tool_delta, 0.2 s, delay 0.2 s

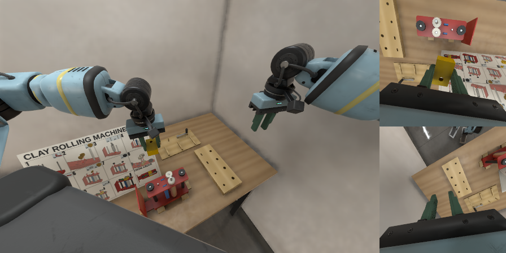R 244 288 334, -1 100 1, -98 0 -21, 28. L -142 364 312, -1 100 0, -94 -1 -33, 37. Base. Camera 616, 0 65 76, 100 0 0

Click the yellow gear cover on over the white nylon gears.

R500499500500500500500 L500499500500500500490 B524461629
